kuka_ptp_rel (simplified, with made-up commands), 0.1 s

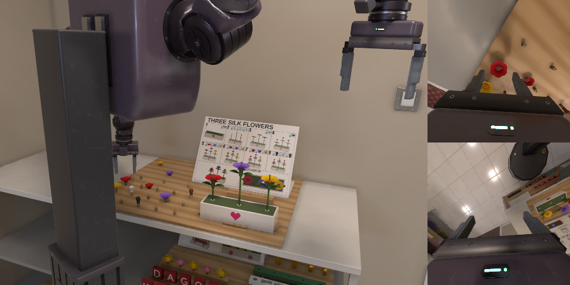R joints 27 138 -18 124 -76 43 111, 290 -437 538, 0 0 -100, 0 100 0, 110. L joints 69 80 -125 86 -35 0 -29, 295 516 82, 0 0 -100, 81 -58 0, 62. Torso joints 915. Base. Camera -395 -692 622, 68 68 -29, 71 -70 3

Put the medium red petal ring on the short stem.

; hold
